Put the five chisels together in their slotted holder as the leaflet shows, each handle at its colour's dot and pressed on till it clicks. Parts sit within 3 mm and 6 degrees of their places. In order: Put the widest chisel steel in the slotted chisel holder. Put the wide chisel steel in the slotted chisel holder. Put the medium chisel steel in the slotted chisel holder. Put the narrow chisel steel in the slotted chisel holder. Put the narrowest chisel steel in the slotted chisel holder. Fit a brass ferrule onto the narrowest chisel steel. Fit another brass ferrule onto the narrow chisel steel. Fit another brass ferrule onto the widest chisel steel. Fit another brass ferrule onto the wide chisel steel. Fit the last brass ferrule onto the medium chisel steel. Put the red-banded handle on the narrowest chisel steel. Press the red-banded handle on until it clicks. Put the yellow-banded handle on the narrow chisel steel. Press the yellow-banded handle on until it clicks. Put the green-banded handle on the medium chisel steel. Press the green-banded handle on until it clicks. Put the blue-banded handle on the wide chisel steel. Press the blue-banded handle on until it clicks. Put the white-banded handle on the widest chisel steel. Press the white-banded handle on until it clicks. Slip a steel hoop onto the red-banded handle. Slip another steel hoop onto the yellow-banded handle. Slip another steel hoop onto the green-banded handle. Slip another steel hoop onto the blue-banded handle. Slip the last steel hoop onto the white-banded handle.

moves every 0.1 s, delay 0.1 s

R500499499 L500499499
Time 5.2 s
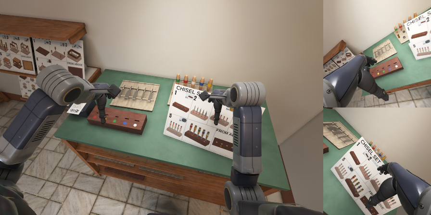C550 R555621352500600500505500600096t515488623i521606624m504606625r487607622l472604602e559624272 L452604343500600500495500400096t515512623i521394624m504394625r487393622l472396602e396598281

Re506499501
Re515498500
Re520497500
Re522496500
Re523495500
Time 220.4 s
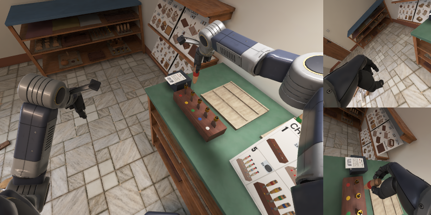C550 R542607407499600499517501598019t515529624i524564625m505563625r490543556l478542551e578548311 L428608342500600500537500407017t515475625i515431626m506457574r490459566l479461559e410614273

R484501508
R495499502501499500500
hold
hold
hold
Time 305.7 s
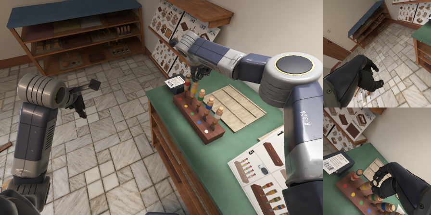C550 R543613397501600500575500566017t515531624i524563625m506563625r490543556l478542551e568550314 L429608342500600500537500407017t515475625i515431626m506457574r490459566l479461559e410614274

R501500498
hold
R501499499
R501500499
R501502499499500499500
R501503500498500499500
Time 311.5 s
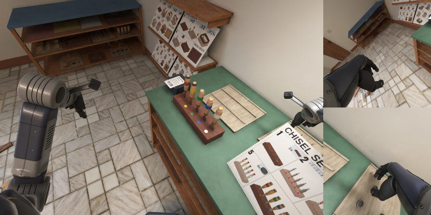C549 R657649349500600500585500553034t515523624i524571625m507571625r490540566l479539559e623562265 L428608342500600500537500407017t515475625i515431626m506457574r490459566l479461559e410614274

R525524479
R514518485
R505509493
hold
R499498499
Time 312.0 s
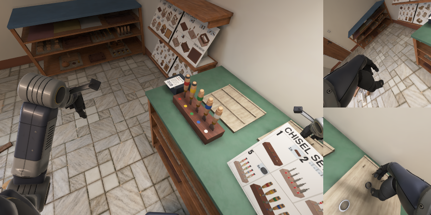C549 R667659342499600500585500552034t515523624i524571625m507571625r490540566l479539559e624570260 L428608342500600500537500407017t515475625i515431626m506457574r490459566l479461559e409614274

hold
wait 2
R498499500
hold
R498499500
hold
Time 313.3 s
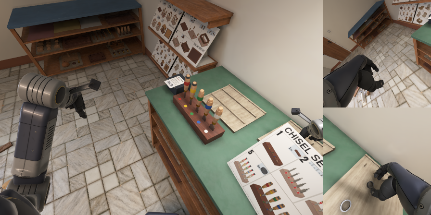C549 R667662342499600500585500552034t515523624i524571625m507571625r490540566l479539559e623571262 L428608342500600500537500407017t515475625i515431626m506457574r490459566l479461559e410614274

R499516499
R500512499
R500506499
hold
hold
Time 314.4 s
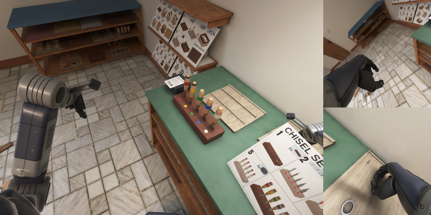C549 R667669342500600500585500552023t515527624i524566625m507564625r490540566l479539559e621577264 L428608342500600500537500407017t515475625i515431626m506457574r490459566l479461559e410614274

Ri500499500
Rt501507498i499498499m500496498r500501498l500500498
Rt501513496i499495498m499493497r500500497
Rt501514496i499494498r500500497l501500497
Ri499493499m500493498r500500497
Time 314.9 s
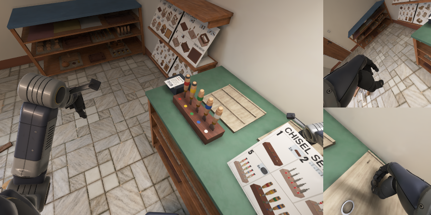C549 R667669342500600500585500552018t515530623i523564625m506562624r490540564l479539558e621577264 L428608342500600500537500407017t515475625i515431626m506457574r490459566l479461559e410614274

Rm500493498r500500497l501501497
R498497499r500500497
R497489500500499500500i499494498r500500497l500500498
R493479502499498501500r500500497l500500498
R480472507498495504500e506479498
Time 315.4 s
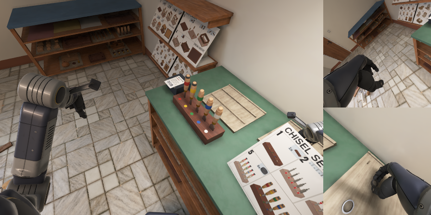C550 R666667342499600500585501553017t515530624i523564625m506562625r490540559l479540554e621576263 L428608342500600500537500407017t515475625i515431626m506457574r490459566l479461559e410614274

R467469512498493506500
R460470514498492506500r500501498l500501499
R457472516497491506500
R455474516498491505500e500484508
R454475516499491505500r499502499l500501499e499483509
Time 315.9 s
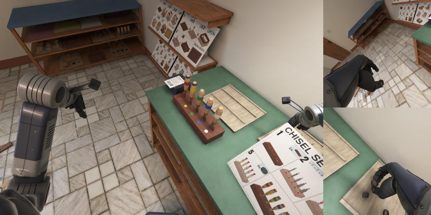C549 R647651350490599495576511564017t515530624i523564625m506562625r491541557l479541552e624565263 L428607342500600500537500407017t515475625i515431626m506457574r490459566l479461559e410614274

R454476516499491504500e497485511
R454476516499492504500e496488511
R454477515500492503500e496488513
R453477516501492503500e495490514
R454477516501492502500e493490516
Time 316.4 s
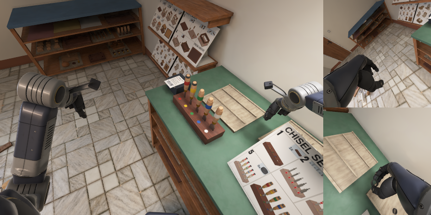C549 R622638359485599492564516575017t515530624i523564625m506562625r490542556l478542551e623556268 L428607342500600500537500407017t515475625i515431626m506457574r490459566l479461559e409614274

R453478516501492501500t499512496e491489519
R453479515501492500500e490490519
R452479515502492500500e489490519
R452479514502493500500e487491521
R452480514502493499500e485491522
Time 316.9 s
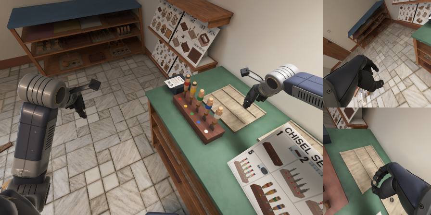C550 R596627368485599492551515584017t514530623i523563625m506562625r490542556l478542551e618551277 L428608342500600500537500407017t515475625i515431626m506457574r490459566l479461559e410614274

R452481514503493498500e483491523
R452481515503493497500e480492525
R451482514503493496500e477492526
R450483514503493496500e474491526
R450485513504493495500
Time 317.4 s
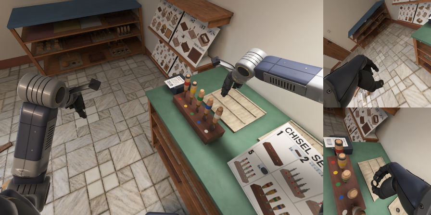C550 R569617377492600495540508591017t514530623i523563625m506562625r490542556l478542551e608545290 L428607342500600500537500407017t515475625i515431626m506457574r490459566l479461559e410614274

R453488513504494495500
R462495509503495496500
R474500505502497497500e480500515
R488502501501499498500
R497500500
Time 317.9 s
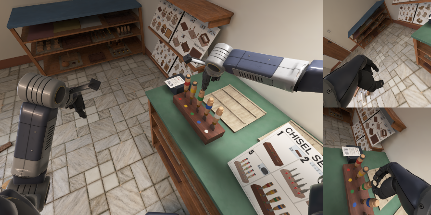C550 R549614383499600500532500595017t514530623i523563625m506562625r490542556l478542551e596544301 L428608342500600500537500407017t515475625i515431626m506457574r490459566l479461559e410614274

hold
hold
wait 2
R501500498
R502500498
hold
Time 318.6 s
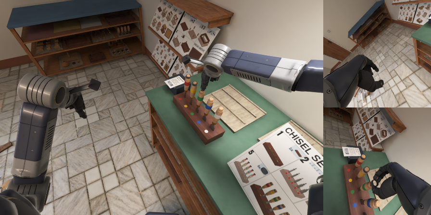C550 R550614383500600500532500595017t514530623i523563625m506562625r490542556l478542551e595543302 L428608342500600500537500407017t515475625i515431626m506457574r490459566l479461559e410614274

hold
hold
R499500499501500500500
R498502498502500499500
R498504497502500499500t501512497m500493497
R499504498
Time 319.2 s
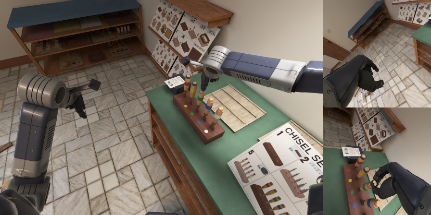C550 R549615383501600502532498595017t514530623i523563625m506562625r490542556l478542551e595544302 L428608342500600500537500407017t515475625i515431626m506457574r490459566l479461559e410614274

R500504499
R501504499
R500504499
R500505498
R500505498
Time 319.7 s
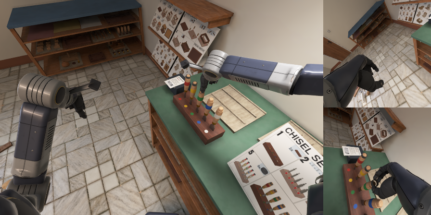C550 R549618383501600502532498595018t514530624i523563625m506562625r490542556l478542551e595545302 L428608342500600500537500407017t515475625i515431626m506457574r490459566l479461559e410614274

R500504499
R501503499
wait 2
R500499499
hold
R501500499t500506499i500497499m500497499
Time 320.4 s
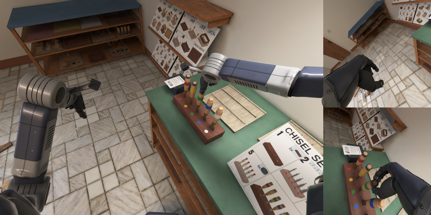C550 R549620383501600502532498595018t514530624i523563625m506562625r490542556l478542551e595547302 L428608342500600500537500407017t515475625i515431626m506457574r490459566l479461559e410614274

R502503500t500501500i500499500m500499500
R503504501t500499500i500502500m500502500
R502502500t500498500i500503500m500503500
Rt500497500i500504500m500504500
Rt500495500i500505500m500507500r500499502l500499501
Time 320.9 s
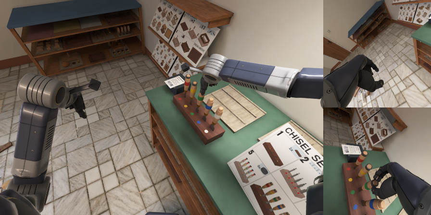C550 R550621383501600502532498595023t514527624i524566625m506564625r490542556l478542551e595547302 L428608342500600500537500407017t515475625i515431626m506457574r490459566l479461559e410614274

Rt501496500r500497503l501497503
Rt501497500i500503500r500499506l501498505
R500494498r500499504l500499503
R500483499r500500503l500500502e499490499
R510479498500498501500r500500502l500500502e507488493
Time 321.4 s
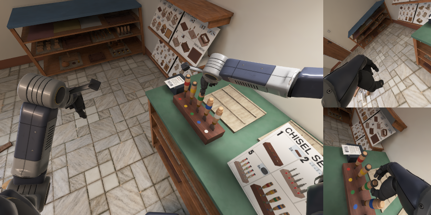C550 R550619383501600502532498595033t515523624i524571625m506571625r490540562l478539556e595547302 L428608342500600500537500407017t515475625i515431626m506457574r490459566l479461559e410614274

R525484495499495503500r500500502e521493483
R541493493498494505500r500500502l501500502e530500476
R550501491498493505500r500500502
R554507490498492505500r500500502l500500502
R553509489498492505500e528516470
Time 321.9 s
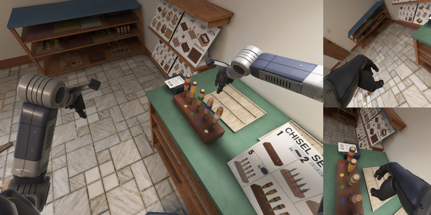C550 R568615380494600499522502597033t515523624i524571625m506571625r490540565l479539558e607544292 L428607342500600500537500407017t515475625i515431626m506457574r490459566l479461559e410614274

R552510488499493504500r500500501l500500501e523515472
R551511488500493503500
R550512486500493502500
R550513485499493501500
R550514484500494501500e510521478
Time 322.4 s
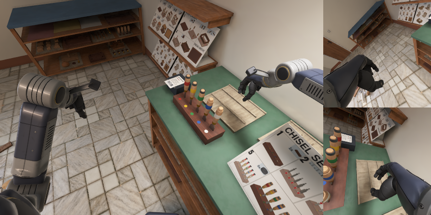C550 R597621373488599496509505599033t515523624i524571625m506571625r490540566l478539559e620555275 L428608342500600500537500407017t515475625i515431626m506457574r490459566l479461559e410614274

R549515483500494500500e507519482
R548515482501494499500e505521484
R546516480501494499500e503522484
R545518478501495498500e502520486
R544520477501496497500e501518487
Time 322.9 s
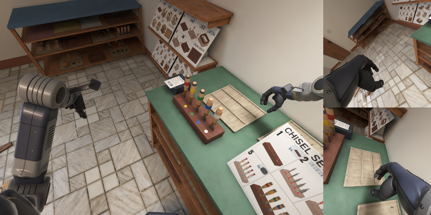C549 R623630363488599496498504600033t515523624i524571625m506571625r490540566l478539559e623567264 L428608342500600500537500407017t515475625i515431626m506457574r490459566l479461559e410614274

R540523474501496497500e500519485
R536525472502496497500e500518485
R530528469502496496500
R521532467502497495500
R510530470502498495500
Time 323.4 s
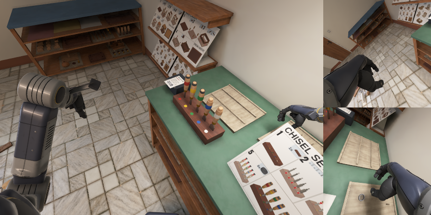C549 R643645348494600498491501600033t515523624i524571625m506571625r490540566l478539559e623577254 L428607342500600500537500407017t515475625i515431626m506457574r490459566l479461559e409614274

R501523477502498496500
R497514486501499497500
hold
hold
hold
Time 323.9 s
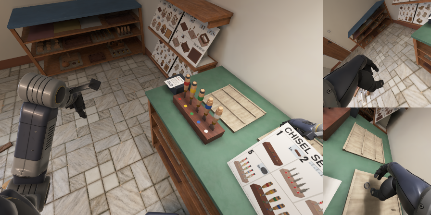C549 R645654340500600500489500599033t515523624i524571625m506571625r490540566l478539559e622584245 L428607342500600500537500407017t515475625i515431626m506457574r490459566l479461559e410614274

R499499499
hold
hold
R498499499
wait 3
Re503492502
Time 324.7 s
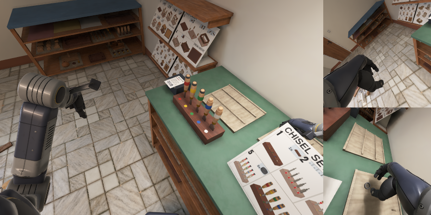C549 R644654340500600500489500599033t515523624i524571625m506571625r490540566l478539559e622584245 L428607342500600500537500407017t515475625i515431626m506457574r490459566l479461559e410614274

Re506482503
Re507478506
Re506478507
Re505478508
Re504479510
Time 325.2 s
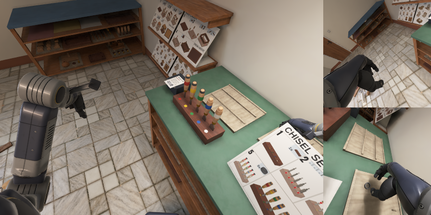C549 R644654340500600500489500599033t515523624i524571625m506571625r490540566l478539559e625575247 L428607342500600500537500407017t515475625i515431626m506457574r490459566l479461559e409614274

Re502480509
Re501483508
hold
hold
hold
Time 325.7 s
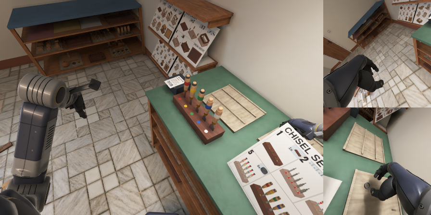C549 R644654340500600500489500599033t515523624i524571625m506571625r490540566l478539559e626566250 L428608342500600500537500407017t515475625i515431626m506457574r490459566l479461559e410614274

R499509499
R499519500e497514509
R499525501
R500526500
R499524499
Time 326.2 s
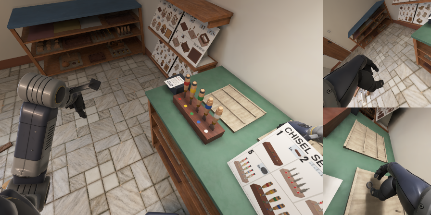C549 R644661341499600500489500599033t515523624i524571625m506571625r490540566l478539559e625571253 L428607342500600500537500407017t515475625i515431626m506457574r490459566l479461559e410614274

R499518499
R499509499
hold
hold
Rt500503500i500497500m500496500
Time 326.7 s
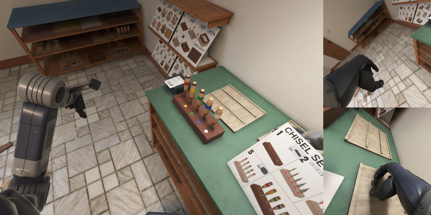C549 R644669341499600500489500599033t515523624i524571625m506571625r490540566l478539559e623579254 L428607342500600500537500407017t515475625i515431626m506457574r490459566l479461559e410614274

Rt500504500i500496500
Rm500495500
Rt500503500i500496500m500495500
Rt500503500i500496500m500497500
Rt500503500
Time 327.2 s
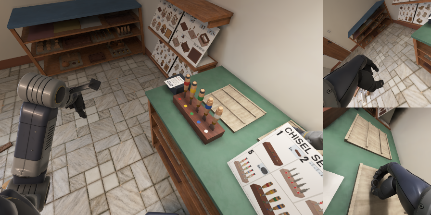C549 R644669341500600500489500599023t515527624i524566625m506564625r490540566l478539559e623579254 L428607342500600500537500407017t515475625i515431626m506457574r490459566l479461559e410614274

Ri500499500m500498500
Rt500507498i500498499m500496498r500500498l500500498
Rt501512497i499496499m500494498r500500497l501500497
Ri499495499r500500497
Rt501512497i499494499m500493498r500500497l501501497
Ri499493498r500500497
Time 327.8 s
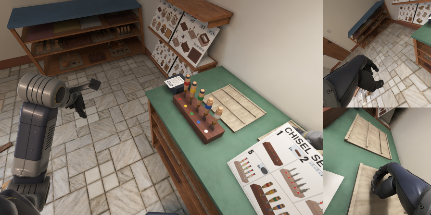C549 R644669341500600500489500599019t515530624i523564625m506563625r490540563l479539557e623579254 L428607342500600500537500407017t515475625i515431626m506457574r490459566l479461559e410614274

R499498499r500500497l500501498
R500488500t500509497i499495498m500495498r500500497l500500498
R501476501500499499500t500509498l500500498e506480500
R503464505497494498500r500501497l500501498e505472508
R504457512494490498500i500496499l500501498e501471521
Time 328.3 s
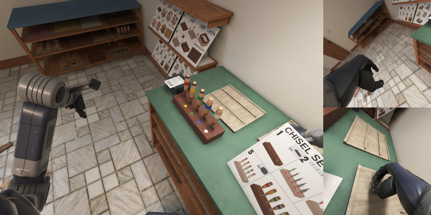C549 R644664341500600500488500599018t515529624i523564625m507562625r490540559l479540553e624574254 L428607342500600500537500407017t515475625i515431626m506457574r490459566l479461559e409614274

R498456520493487498500t501512497i500495499m499495498e496473529
R488458525493485498500t501510497i500496499r500501499l500501499e492476533
R475462524494485498500e491475529
R465465519495486498500i499495499r500502499
R459469514495487499500
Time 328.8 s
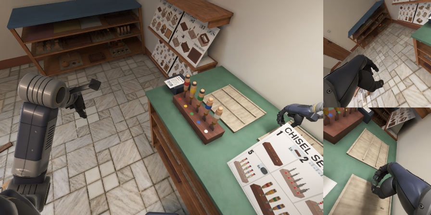C550 R641643351506599489465512593018t515530624i524564625m506562625r490542556l478542551e623560267 L428608342500600500537500407017t515475625i515431626m506457574r490459566l479461559e410614274

R456472511496488500500
R454474509497488501500e493483514
R453476508498488502500e492483513
R453478507498488502500e491485513
R452479506499489502500e491486512
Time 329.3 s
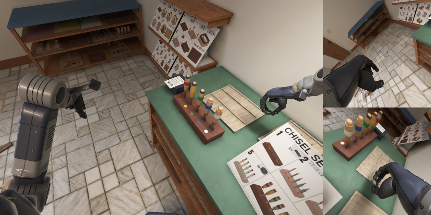C550 R617627358509598484444518581018t515530624i524564625m506562625r490543556l478542551e619548274 L428608342500600500537500407017t515475625i515431626m506457574r490459566l479461559e410614274

R451480506501489503500e492489510
R451482505502490504500e493493510
R451483505503490504500e493495510
R450485505504490504500e493497510
R450488506505491504500e493500511
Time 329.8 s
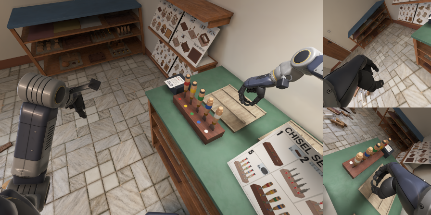C550 R590617362507599488428514568018t515530624i524564625m506562625r490543556l478542551e615542279 L428607342500600500537500407017t515475625i515431626m506457574r490459566l479461559e410614274

R450490507505492504500e492501512
R450494507506492504500e492504512
R453498507507493504500e491506514
R463500507505496503500e491505513
R475501505e491503512
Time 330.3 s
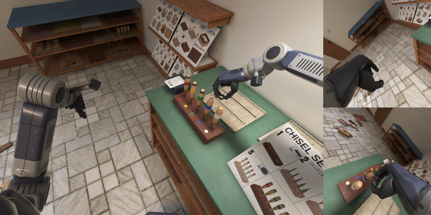C550 R563613367501600499417502556018t515530624i524564625m506562625r490543556l478542551e611542285 L428607342500600500537500407017t515475625i515431626m506457574r490459566l479461559e410614274

R488501502
hold
hold
hold
hold
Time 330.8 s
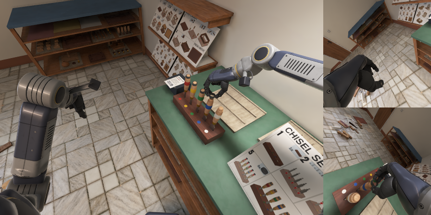C550 R556614369500600500417500555018t515530624i524564625m506562625r490543556l478542551e609542288 L428607342500600500537500407017t515475625i515431626m506457574r490459566l479461559e410614274

R500500500
Rt500509498i499494498m501496499r499500500
hold
hold
R501500499500500501500
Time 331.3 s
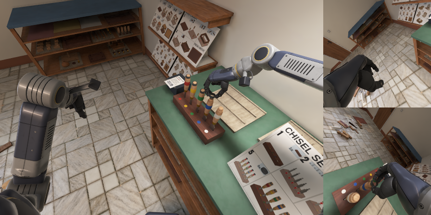C550 R557614369500600500417500555018t515530624i524563625m507562625r490543556l478542551e609543288 L428607342500600500537500407017t515475625i515431626m506457574r490459566l479461559e410614274

R502502499500500502500
R502504499
R501505499500499501500
R500505499
R500504499500500500500
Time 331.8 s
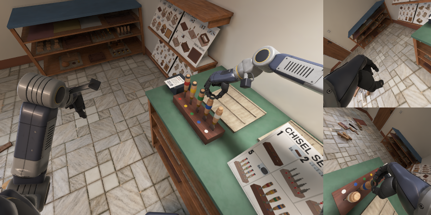C550 R557616369498600500416498555018t515529624i524563625m507562625r490543556l478542551e610545288 L428607342500600500537500407017t515475625i515431626m506457574r490459566l479461559e410614274

R500504499
R500504498
R500504498
R500504499
R500504499
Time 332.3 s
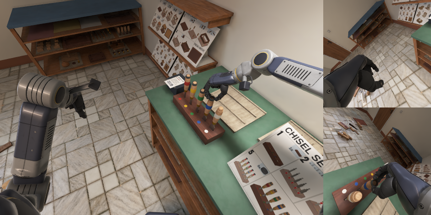C550 R557618369498600500416498555018t515530624i524563625m507562625r490543556l478542551e610547288 L428607342500600500537500407017t515475625i515431626m506457574r490459566l479461559e410614274

hold
hold
Rt502510498
hold
R500500499t501505499i499497499m500498499
